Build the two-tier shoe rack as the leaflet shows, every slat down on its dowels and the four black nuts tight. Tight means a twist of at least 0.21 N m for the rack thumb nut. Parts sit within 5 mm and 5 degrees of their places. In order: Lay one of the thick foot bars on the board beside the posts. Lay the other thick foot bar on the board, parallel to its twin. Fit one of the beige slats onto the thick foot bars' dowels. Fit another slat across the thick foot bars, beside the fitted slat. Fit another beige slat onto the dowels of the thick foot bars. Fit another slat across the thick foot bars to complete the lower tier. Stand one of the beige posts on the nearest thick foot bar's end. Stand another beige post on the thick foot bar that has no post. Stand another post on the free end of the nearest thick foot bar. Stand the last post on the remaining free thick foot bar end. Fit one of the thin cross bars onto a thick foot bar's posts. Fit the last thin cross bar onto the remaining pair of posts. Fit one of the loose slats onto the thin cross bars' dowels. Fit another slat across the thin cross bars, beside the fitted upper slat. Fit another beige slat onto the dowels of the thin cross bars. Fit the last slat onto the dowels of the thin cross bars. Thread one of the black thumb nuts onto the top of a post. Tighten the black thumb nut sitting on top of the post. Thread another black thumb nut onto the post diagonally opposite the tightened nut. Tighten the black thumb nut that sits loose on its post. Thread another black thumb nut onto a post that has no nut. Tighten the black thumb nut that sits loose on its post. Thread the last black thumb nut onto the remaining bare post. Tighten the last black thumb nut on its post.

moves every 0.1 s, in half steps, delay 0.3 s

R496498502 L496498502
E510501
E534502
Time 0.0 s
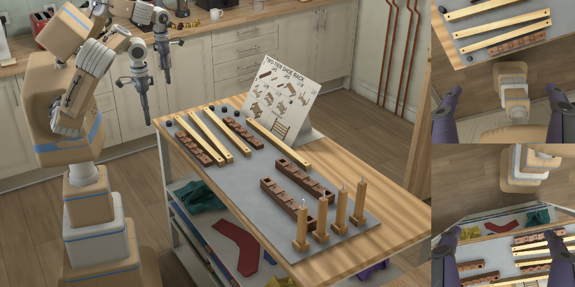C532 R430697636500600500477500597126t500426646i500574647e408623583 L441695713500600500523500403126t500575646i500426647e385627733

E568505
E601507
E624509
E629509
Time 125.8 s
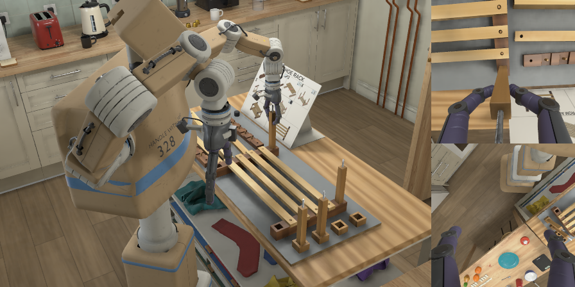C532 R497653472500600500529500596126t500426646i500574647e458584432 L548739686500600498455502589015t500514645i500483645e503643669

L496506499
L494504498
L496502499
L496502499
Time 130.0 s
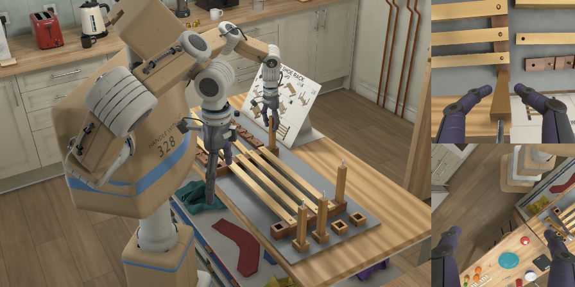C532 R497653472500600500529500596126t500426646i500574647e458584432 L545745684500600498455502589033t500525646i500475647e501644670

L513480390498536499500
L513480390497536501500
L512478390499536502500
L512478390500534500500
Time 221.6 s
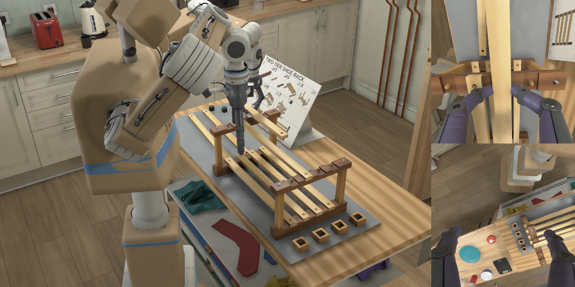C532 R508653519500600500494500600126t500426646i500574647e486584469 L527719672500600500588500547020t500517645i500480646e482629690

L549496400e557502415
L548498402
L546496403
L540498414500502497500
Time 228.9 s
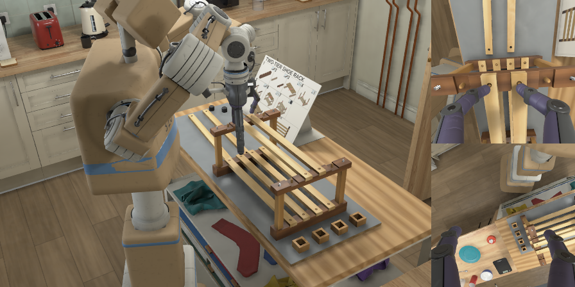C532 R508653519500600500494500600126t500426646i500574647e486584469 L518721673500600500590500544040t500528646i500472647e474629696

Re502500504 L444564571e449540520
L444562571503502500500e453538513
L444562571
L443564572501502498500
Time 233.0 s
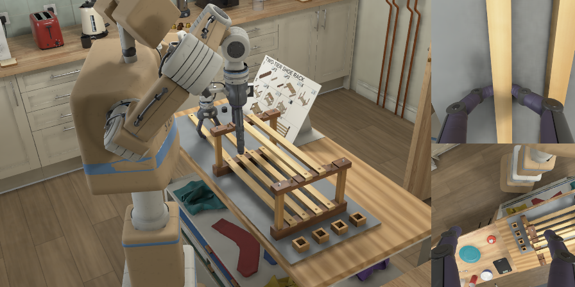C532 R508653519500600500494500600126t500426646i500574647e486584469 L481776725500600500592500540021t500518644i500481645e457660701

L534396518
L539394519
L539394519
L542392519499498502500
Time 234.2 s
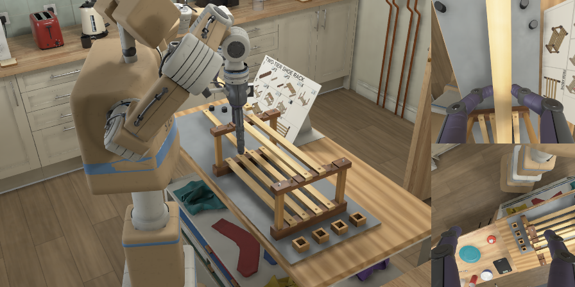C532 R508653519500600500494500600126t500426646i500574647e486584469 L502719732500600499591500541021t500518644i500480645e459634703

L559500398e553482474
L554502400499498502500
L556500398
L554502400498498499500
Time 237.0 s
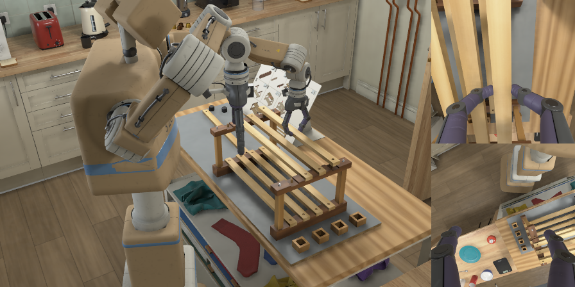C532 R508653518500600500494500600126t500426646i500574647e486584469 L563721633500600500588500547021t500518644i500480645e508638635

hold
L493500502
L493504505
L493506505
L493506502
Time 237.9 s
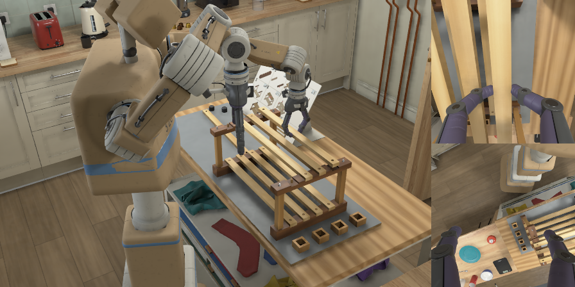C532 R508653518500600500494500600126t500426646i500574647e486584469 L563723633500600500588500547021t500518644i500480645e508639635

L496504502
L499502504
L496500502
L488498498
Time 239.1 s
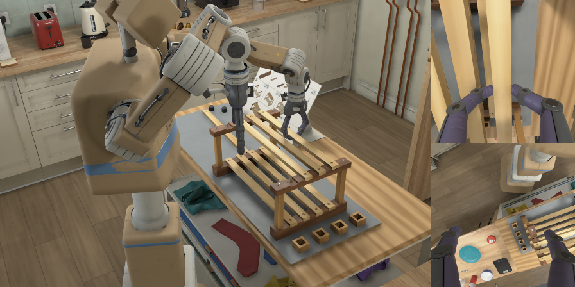C532 R508653519500600500494500600126t500426646i500574647e486584469 L562726633500600500588500547021t500518644i500480645e508641636

L487502500e500508497
L490502500
hold
L492502501
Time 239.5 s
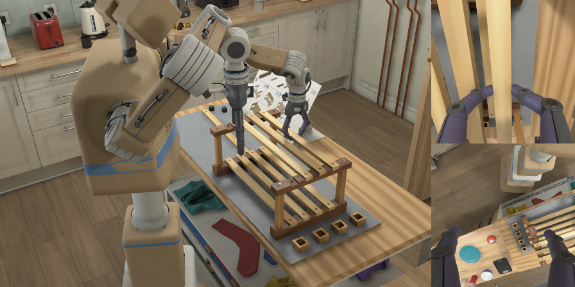C532 R508653518500600500494500600126t500426646i500574647e486584469 L563727634500600500588500547021t500518644i500480645e508643633

hold
hold
L492496501
hold
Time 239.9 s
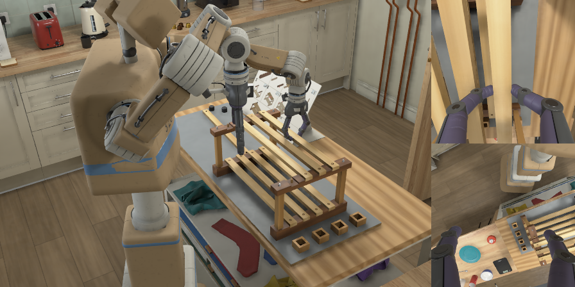C532 R508653518500600500494500600126t500426646i500574647e486584469 L563727634500600500588500547021t500518644i500480645e508643633

hold
hold
hold
L493498502t500483493i500526489
Lt500498500i500503500
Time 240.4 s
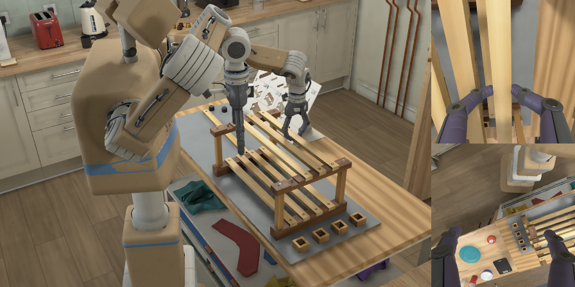C532 R508653518500600500494500600126t500426646i500574647e486584469 L563727634500600500588500547021t500518644i500480645e508643633

Lt500502500i500498500
Lt500504500i500497500
Lt500506500i500495500
Lt500508501i500494501
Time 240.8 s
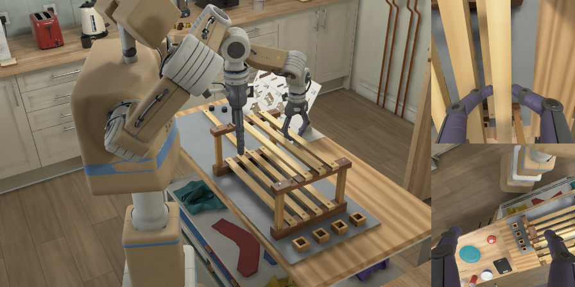C532 R508653518500600500494500600126t500426646i500574647e486584469 L563727634500600500588500547023t500519645i500479646e508643633

Lt500506501
Li500495501
L490492500
L490480500i500496500
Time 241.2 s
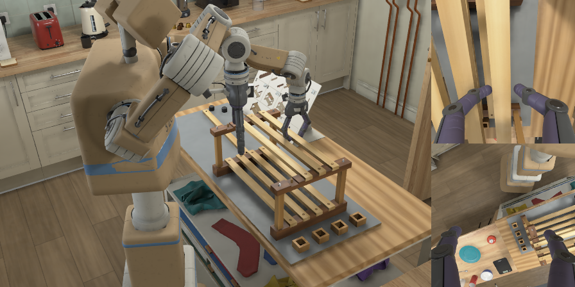C532 R509653518500600500494500600126t500426646i500574647e486584469 L563727634500600500588500547035t500526645i500474646e508643633

L480472515i500497500
L464466540i500499500e495456594
L450468567i500501500e481446632
L437480585499502502500i500502500e468458632
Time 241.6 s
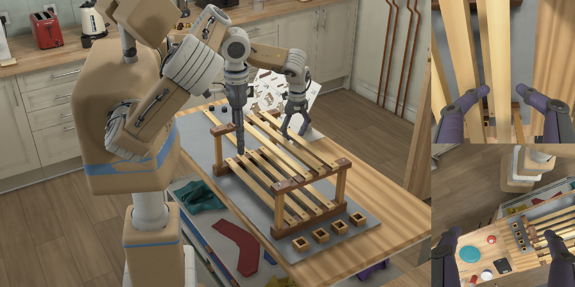C532 R508653518500600500494500600126t500426646i500574647e486584469 L563725634500600500588500547041t500528646i500471647e508642633

L429492595499502502500e458478616
L431498593
L433498593
L435498591500502503500
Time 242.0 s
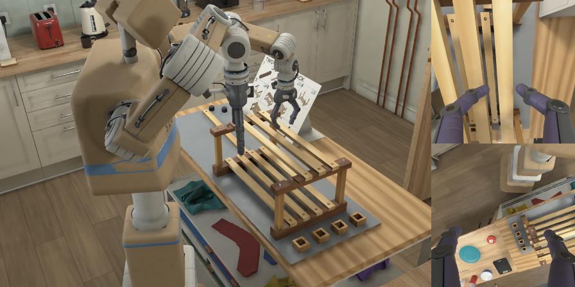C532 R508653519500600500494500600126t500426646i500574647e486584469 L553720648501600500589499546040t500528646i500471647e504632658

L435496591
L433498593
L436506590500502500500
L439526587
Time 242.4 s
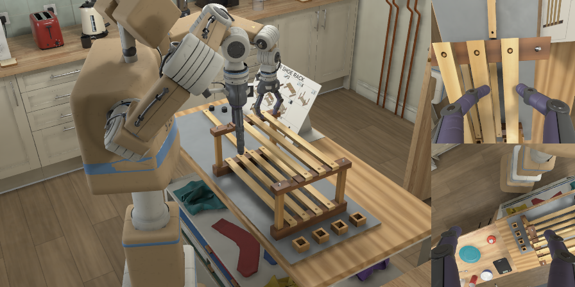C532 R508653519500600500494500600126t500426646i500574647e486584469 L540720668500600500589500545040t500528646i500472647e493631679

L445546579
L451562569
L454574565500502500500
L456576562
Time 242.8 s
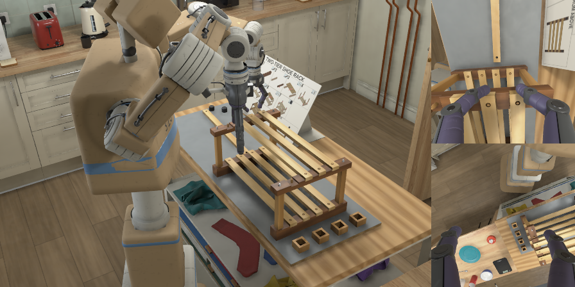C532 R508653519500600500494500600126t500426646i500574647e486584469 L527724687500600500590500544040t500528646i500472647e479632693

L453576563
L453576563
L455576561
L457574561501502498500
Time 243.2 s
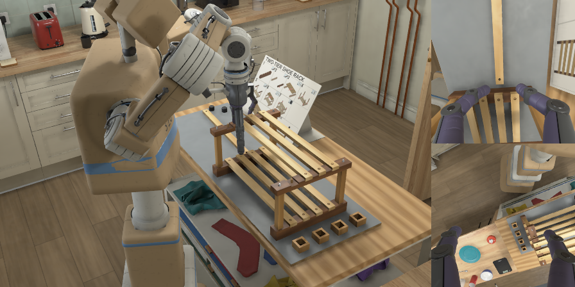C532 R508653519500600500494500600126t500426646i500574647e486584469 L518740702499600499590501543040t500528646i500472647e473640697

L463568555
L468552541
L480530525
L490510510
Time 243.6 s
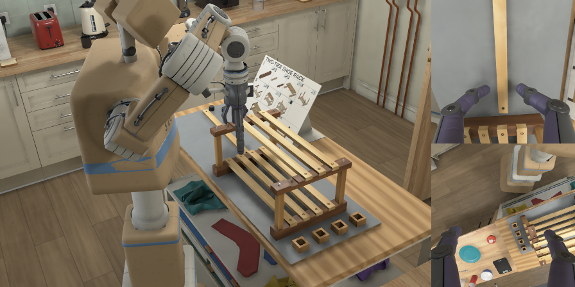C532 R508653519500600500494500600126t500426646i500574647e486584468 L509757715499600499590501543040t500528646i500472647e471649698

hold
L497496497
hold
B499502500
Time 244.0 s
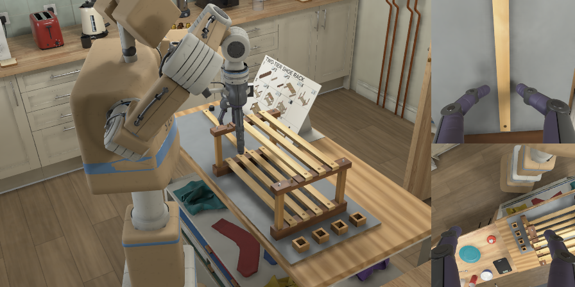C532 R508653519500600500494500600126t500426646i500574647e486584468 L506763720500600499591500542040t500528646i500472647e471655696

B495510499
B490521498
B486530498
B484533498
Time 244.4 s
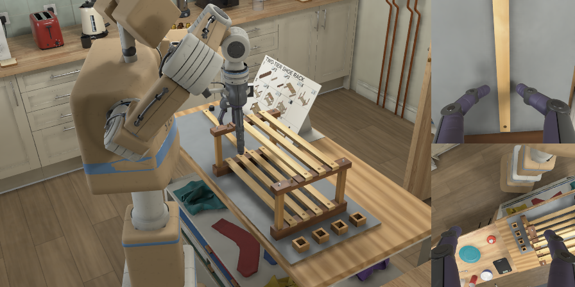C532 R508653519500600500494500600126t500426646i500574647e486584469 L505763721500600500591500543040t500528646i500472647e471655696

L496500505500500500500 B485529498
L501496496 B490521499
hold
hold
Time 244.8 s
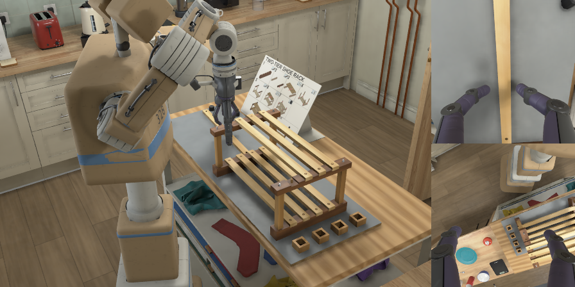C532 R500652532500600500495500600126t500426646i500574647e479584479 L499763733500600499591500542040t500528646i500472647e465655707

hold
hold
hold
hold
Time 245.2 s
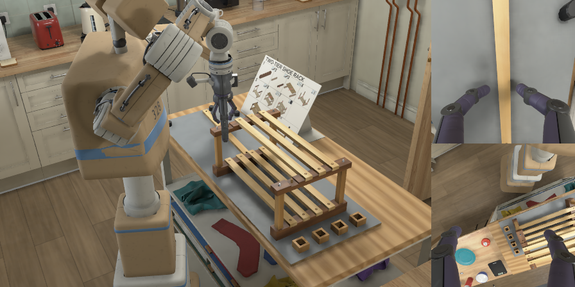C532 R500653533499600500495500600126t500426646i500574647e476585483 L499763735500600500591500542040t500528646i500472647e463655712

hold
hold
hold
hold
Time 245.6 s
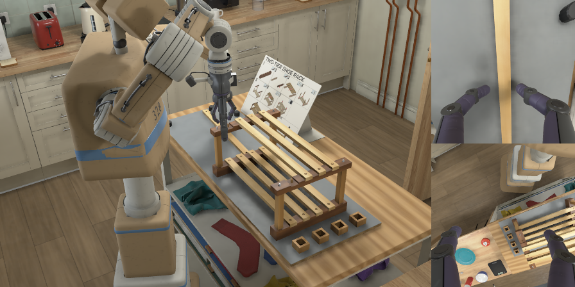C532 R499652535500600500495500600126t500426646i500574647e476584484 L498763736500600500591500542040t500528646i500472647e463655712

L497498497
L497512497
L500528497
L500546497
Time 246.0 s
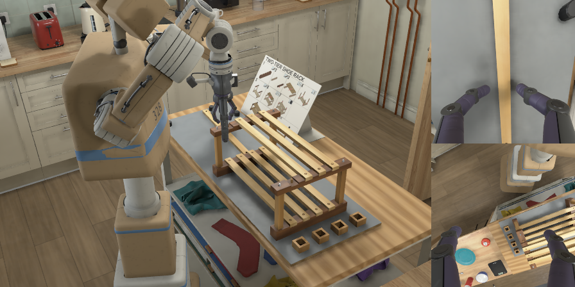C532 R499653534500600500495500600126t500426646i500574647e476584484 L498763736500600500591500542040t500528646i500472647e463655712

L501556496
L500548497
L500532497
L497514497
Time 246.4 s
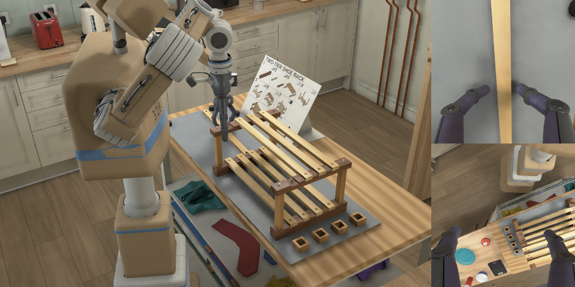C532 R499653534500600500495500600126t500426646i500574647e476584484 L498771736499600499591501542040t500528646i500472647e466661708

L497502497
hold
hold
Lt500495500i500505500
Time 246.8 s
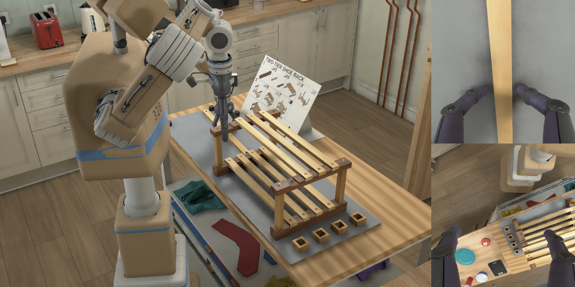C532 R499653534500600500495500600126t500426646i500574647e476584484 L499777735500600499591501542039t500528646i500472646e468671701

hold
hold
Lt500495500i500505500
Lt500495500i500505500
Li500505500
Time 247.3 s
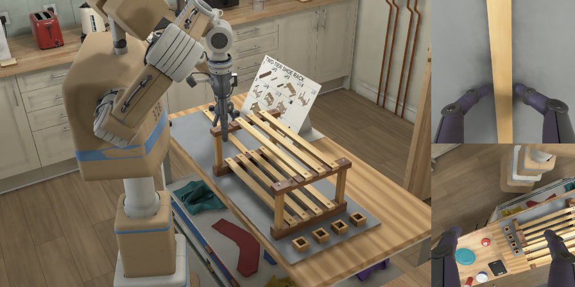C532 R499653534500600500495500600126t500426646i500574647e476584484 L499777736500600500591500542036t500525646i500473647e468671701

Lt500501500i500506500
Lt500501500
hold
Lt500493498i500510497
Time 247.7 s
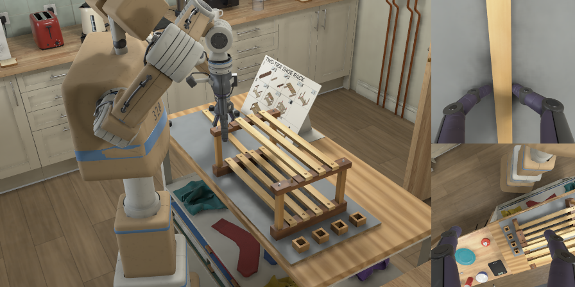C532 R499653534500600500495500600126t500426646i500574647e476584484 L499777736500600500591501542030t500521646i500474647e468671701

Lt500480492i500529488
Lt500470485i500542476
L498494496t500469483i500544473
L495482496t500469483
L497464497
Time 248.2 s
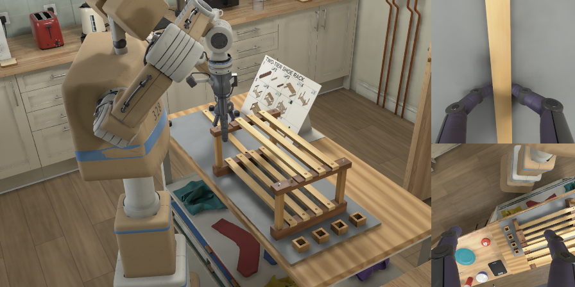C532 R499653534500600500495500600126t500426646i500574647e476584484 L499778736500600500591501542023t500519645i500479646e468671701

L497436497
L497412495i500544473
L496394492
L498388490
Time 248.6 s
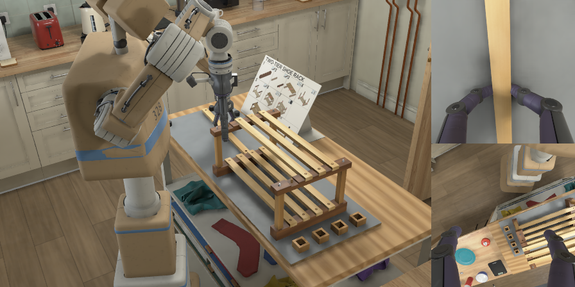C532 R499653534500600500495500600126t500426646i500574647e476584484 L499775736500600500591500542021t500517645i500480645e467667704

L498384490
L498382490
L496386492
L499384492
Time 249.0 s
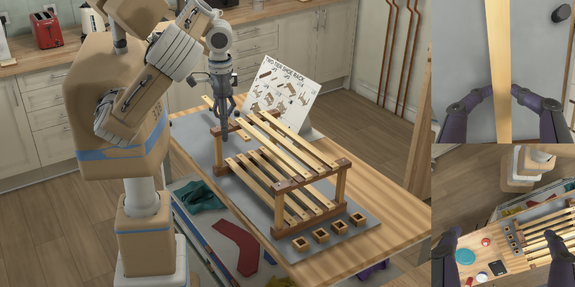C532 R499653534500600500495500600126t500426646i500574647e476584484 L499755735501600501591499542021t500517645i500480645e460649715

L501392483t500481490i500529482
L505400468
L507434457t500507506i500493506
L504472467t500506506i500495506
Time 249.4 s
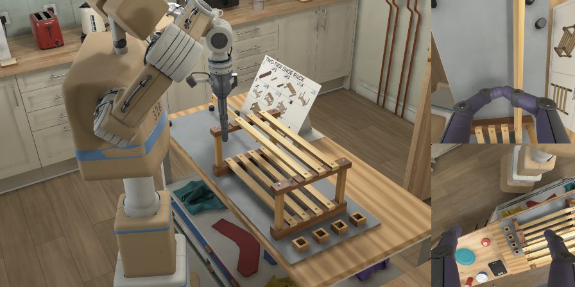C532 R499653534500600500495500600126t500426646i500574647e476584484 L499731734501600500591499542000t500505640i500495640e452638719

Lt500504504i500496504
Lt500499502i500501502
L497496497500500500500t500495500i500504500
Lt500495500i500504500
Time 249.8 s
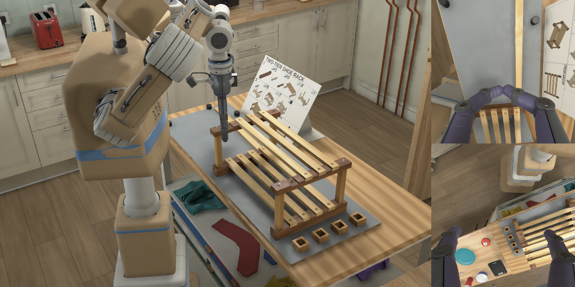C532 R499653534500600500495500600126t500426646i500574647e476584484 L501718728501600500591499542000t500509645i500492645e450634720

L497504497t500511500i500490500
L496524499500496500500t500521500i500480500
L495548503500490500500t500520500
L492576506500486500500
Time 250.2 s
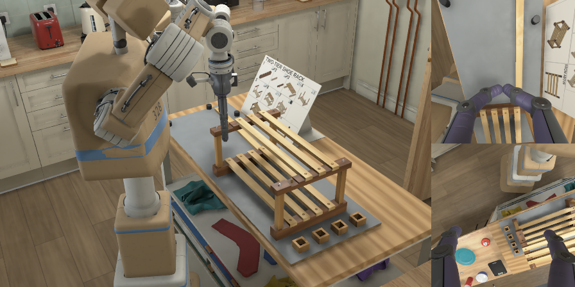C532 R499653534500600500495500600126t500426646i500574647e476584484 L501718727500600500591500542000t500507646i500492647e450634720

L491596508500482500500
L491602508501482498500
L491606508501482498500
L491604508500482497500
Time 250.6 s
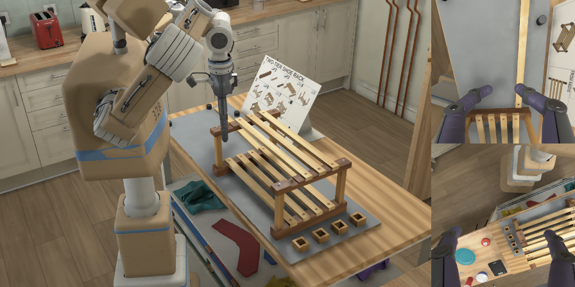C532 R499653534500600500495500600126t500426646i500574647e476584484 L500729728499600500588501547036t500527647i500474647e452637719

L491594508500482497500
L492574506501486498500
L493546502501492498500
L496520499
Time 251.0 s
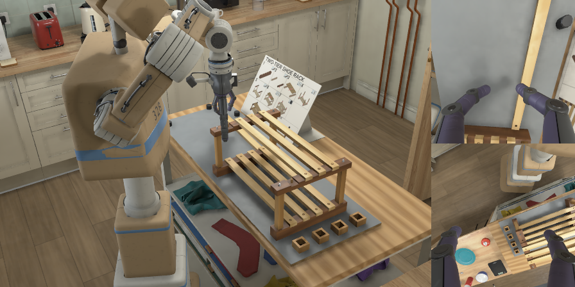C532 R499653534500600500495500600126t500426646i500574647e476584484 L499751731499600499581501558039t500528647i500472647e458648716

hold
hold
hold
hold
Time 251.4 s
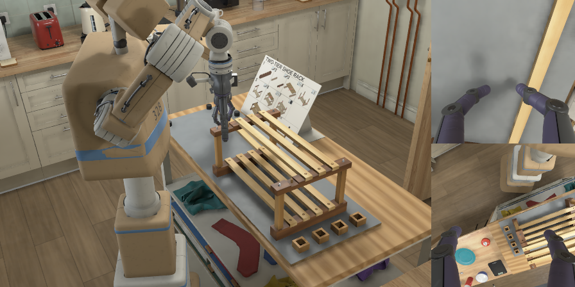C532 R499653534500600500495500600126t500426646i500574647e476584484 L498763732499600499577501564039t500528647i500472647e461655713

hold
L501496496
L504494495
hold
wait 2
